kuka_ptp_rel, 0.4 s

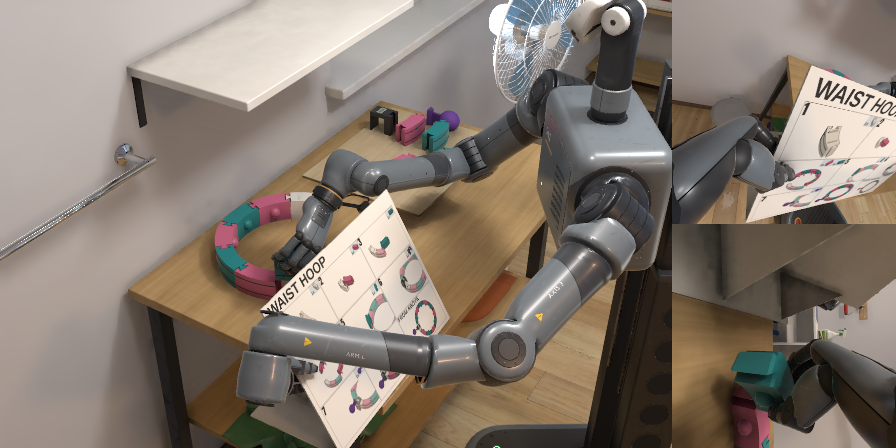R joints 24 33 -31 110 44 -54 -57, 629 -74 95, 68 -1 -74, 3 100 1, 32, tips 17 21 124, 26 69 125, 6 69 124, -14 62 121. L joints 45 48 -15 60 97 -104 13, 581 301 148, -67 -55 -50, -74 44 51, 0, tips 17 -39 124, 24 -52 125, 6 -53 124, -13 -54 121. Torso joints 613. Camera 510 1409 1205, 1 -82 -57, -100 0 -2

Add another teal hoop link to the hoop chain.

R: PTP_REL {A1 -0.62, A2 -0.13, A3 -0.45, A4 -0.73, A5 -0.23, A6 1.15, A7 -0.61}
R: GRIP(17.0)
L: PTP_REL {A1 0.02, A2 -0.01, A3 -0.01, A4 -0.05, A5 -0.01, A6 0.00, A7 -0.02}
